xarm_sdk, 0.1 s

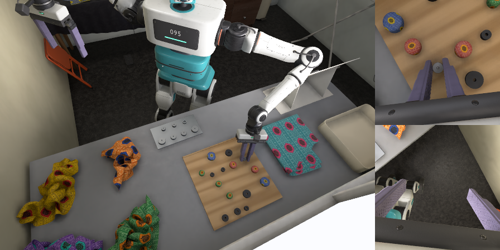R 385 -356 424, 0 0 -100, 0 -100 0, 128. L 393 464 33, 38 13 -92, 34 -94 0, 22. Base. Camera 858 283 954, -50 -14 -85, -34 94 5
right.set_servo_cartesian([385.0, -355.9, 424.2, 180.0, 0.0, 0.0])
right.set_gripper_position(850)
left.set_servo_cartesian([392.9, 464.5, 32.6, 179.8, -23.7, 19.9])
left.set_gripper_position(144)
base.move(0.0, 0.0, 0.0)

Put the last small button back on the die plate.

left.set_servo_cartesian([393.0, 463.4, 52.1, 179.8, -23.7, 20.0])
left.set_gripper_position(98)
